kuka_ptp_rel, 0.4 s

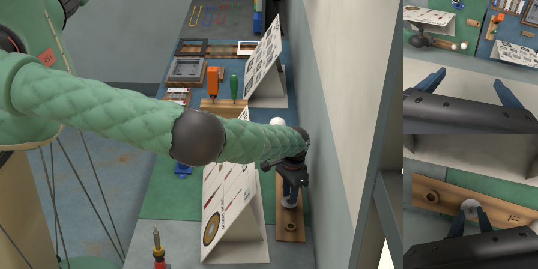R joints 85 19 -118 80 -91 59 -147, 833 -20 48, 0 0 -100, -49 87 0, 28. L joints 122 50 -107 89 110 -98 38, 822 362 639, 0 0 -100, 0 100 0, 110. Torso joints 809. Camera 718 -1155 1037, -11 82 -56, 99 10 -4

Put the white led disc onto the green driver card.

R: PTP_REL {A1 -0.62, A2 -0.29, A3 -0.08, A4 -0.64, A5 -0.27, A6 -0.34, A7 -0.12}
